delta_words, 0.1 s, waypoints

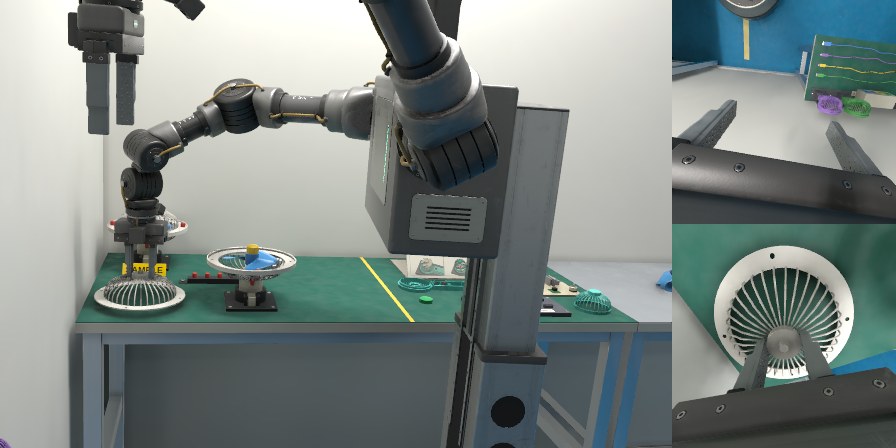R -417 493 1541, 0 100 0, 100 0 1, 39. L -250 76 798, 0 100 0, 6 0 -100, 110. Base. Camera 1368, 2 22 98, 100 -7 0

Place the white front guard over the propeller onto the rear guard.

R right 4 up 43 tipaway 0 close 10 L right 1 near 1 B501500500
